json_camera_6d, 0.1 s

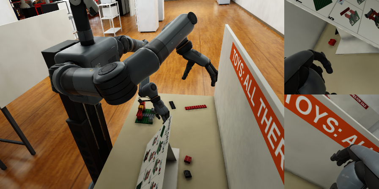R 237 -68 736, 9 83 55, 92 13 -36, 96, tips 17 -13 122, 29 106 123, 6 107 125, -18 107 121. L 127 170 1107, 18 81 56, -56 -39 73, 26, tips 17 -18 107, 27 -76 109, 6 -44 75, -13 -40 66. Base. Camera 1606, -9 -83 -55
{"right": {"position": [0.237, -0.068, 0.736], "rotation": [0.370, -0.537, 0.758, 0.924, 0.132, -0.358], "gripper": 0.096, "thumb": [0.017, -0.013, 0.122], "index": [0.029, 0.106, 0.123], "middle": [0.006, 0.107, 0.125], "ring": [-0.018, 0.107, 0.121]}, "left": {"position": [0.127, 0.170, 1.107], "rotation": [-0.812, 0.444, -0.379, -0.556, -0.392, 0.733], "gripper": 0.026, "thumb": [0.017, -0.018, 0.107], "index": [0.027, -0.076, 0.109], "middle": [0.006, -0.044, 0.075], "ring": [-0.013, -0.040, 0.066]}, "base": [0.000, 0.000, 0.000]}

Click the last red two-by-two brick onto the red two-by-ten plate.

{"right": {"position": [0.237, -0.067, 0.736], "rotation": [0.370, -0.538, 0.758, 0.924, 0.133, -0.358], "gripper": 0.096, "thumb": [0.017, -0.013, 0.122], "index": [0.029, 0.106, 0.124], "middle": [0.006, 0.107, 0.125], "ring": [-0.018, 0.107, 0.121]}, "left": {"position": [0.156, 0.201, 1.068], "rotation": [-0.928, 0.306, -0.211, -0.342, -0.477, 0.810], "gripper": 0.026, "thumb": [0.017, -0.017, 0.107], "index": [0.026, -0.076, 0.109], "middle": [0.006, -0.044, 0.074], "ring": [-0.013, -0.041, 0.066]}, "base": [0.000, 0.000, 0.000]}
